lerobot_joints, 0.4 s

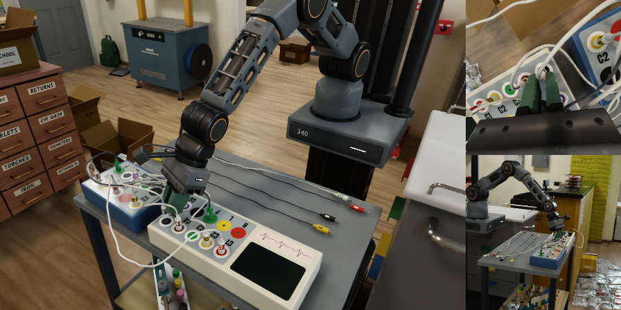R joints 10 49 83 -11 21 17, 669 -116 932, 44 -14 -89, -31 -95 0, 11. Torso joints 558. Base. Camera 1004 283 1372, -69 -50 -53, -59 81 1
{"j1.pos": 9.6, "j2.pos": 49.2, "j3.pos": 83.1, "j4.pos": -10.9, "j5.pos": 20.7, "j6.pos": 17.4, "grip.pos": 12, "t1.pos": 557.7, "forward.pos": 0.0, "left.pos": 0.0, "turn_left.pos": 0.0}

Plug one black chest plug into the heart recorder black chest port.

{"j1.pos": 9.6, "j2.pos": 51.2, "j3.pos": 82.4, "j4.pos": -11.6, "j5.pos": 19.5, "j6.pos": 18.2, "grip.pos": 8, "t1.pos": 557.6, "forward.pos": 0.0, "left.pos": 0.0, "turn_left.pos": 0.0}
